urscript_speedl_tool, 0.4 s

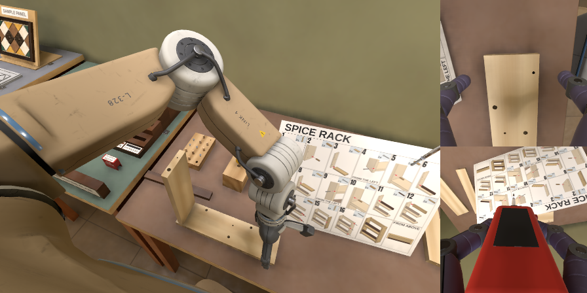R 349 175 212, 13 97 22, -80 -3 60, 34, tips 0 -25 145, 0 26 146. L 133 580 187, 16 98 -6, -37 0 -93, 100, tips 0 59 146, 0 -58 147. Base. Camera 643, 0 74 67, 100 0 0

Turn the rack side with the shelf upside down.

speedl(in_tool([-0.001, 0.000, 0.001, 0.00, 0.00, 0.00]), a=5) # right
rq_move(214) # right
set_thumb([0.000, 0.000, 0.000]) # right
set_index([0.000, 0.000, 0.000]) # right
speedl(in_tool([0.000, -0.005, 0.090, -0.01, 0.02, 0.03]), a=5) # left
rq_move(54) # left
set_thumb([0.000, 0.000, 0.000]) # left
set_index([0.000, 0.000, 0.000]) # left
set_base([0.000, 0.000, 0.000])
